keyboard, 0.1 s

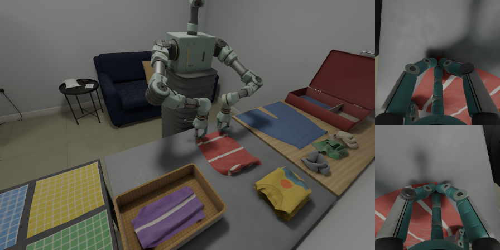R 125 676 760, 0 100 -1, 52 0 85, 4, tips 0 -11 147, 6 2 148, -11 4 147. L 287 676 847, 0 100 0, 100 0 -2, 5, tips 0 11 147, 8 -4 148, -10 -4 147. Base. Camera 1492, 5 61 79, 100 -8 0

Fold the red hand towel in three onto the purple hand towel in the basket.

R> x4 thumb 0 11 -7 index -13 -8 -12 middle 14 -8 -11 L> r1 x5
